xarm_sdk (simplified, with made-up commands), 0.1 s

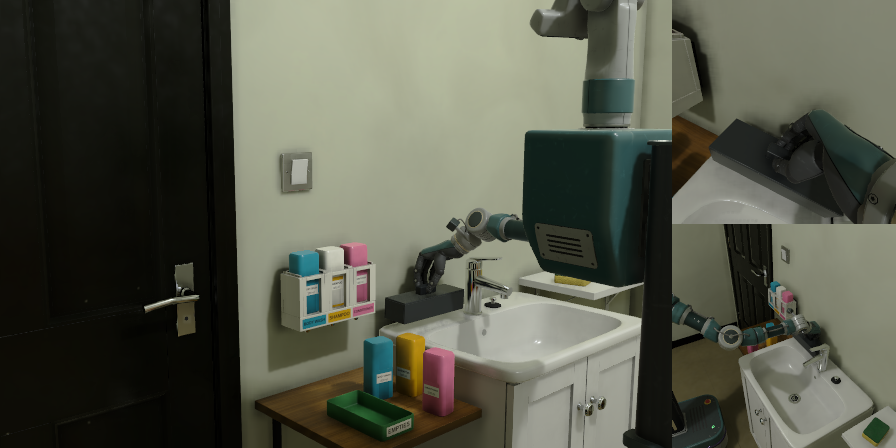R 744 -235 940, 5 35 -94, 98 18 12, 15, tips 14 30 125, 21 60 126, 4 59 125, -13 58 122, -28 56 109. Base. Camera -641 959 1384, 82 -55 -15, -55 -83 -1
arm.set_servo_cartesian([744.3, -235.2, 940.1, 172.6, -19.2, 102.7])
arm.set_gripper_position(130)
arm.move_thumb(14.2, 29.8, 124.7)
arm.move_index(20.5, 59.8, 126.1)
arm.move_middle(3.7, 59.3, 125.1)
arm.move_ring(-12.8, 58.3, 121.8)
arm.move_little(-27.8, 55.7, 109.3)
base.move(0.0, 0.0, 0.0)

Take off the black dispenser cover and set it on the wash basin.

arm.set_servo_cartesian([745.9, -236.2, 918.6, 173.8, -19.1, 102.0])
arm.set_gripper_position(1)
arm.move_thumb(14.6, 51.9, 117.6)
arm.move_index(20.4, 46.8, 121.6)
arm.move_middle(4.2, 53.5, 122.4)
arm.move_ring(-12.4, 55.4, 120.9)
arm.move_little(-27.7, 55.7, 109.3)
base.move(-0.1, 0.0, 0.0)
